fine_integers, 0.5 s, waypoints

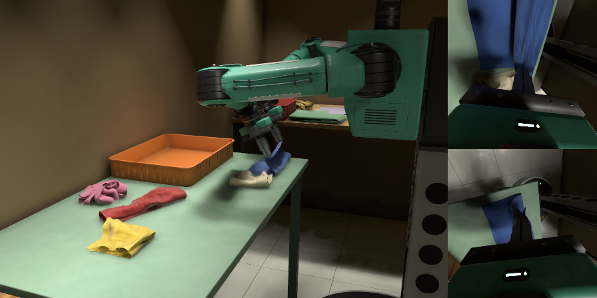R 423 -227 88, -43 0 -90, -90 2 43, 2. L 419 -45 75, -43 1 -91, -90 2 43, 2. Base. Camera 19 1396 489, 35 -90 -26, -93 -36 -1
42295,-22652,8756,19495,-19978,-4439,164,41901,-4543,7508,19542,-20036,-4434,169,0,0,0

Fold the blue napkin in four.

46055,-22523,5129,18572,-19072,-5693,316,45003,-4396,4580,18617,-19069,-5800,325,-4,2,-1
